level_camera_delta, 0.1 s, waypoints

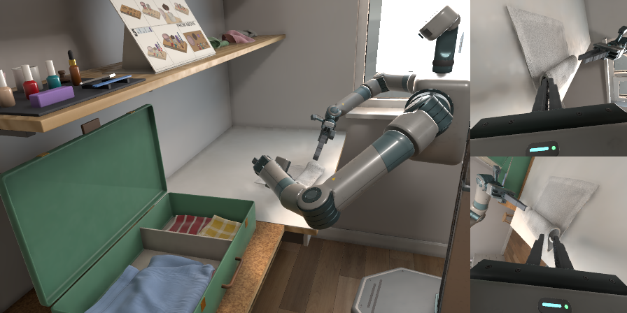R 344 675 1601, -45 58 -68, -2 75 66, 24. L 192 692 1381, 45 59 67, 43 -80 41, 4. Base. Camera 738, -2 38 93, 100 7 0

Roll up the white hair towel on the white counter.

R500500500533458549500 L500500500500501501498 B500500500
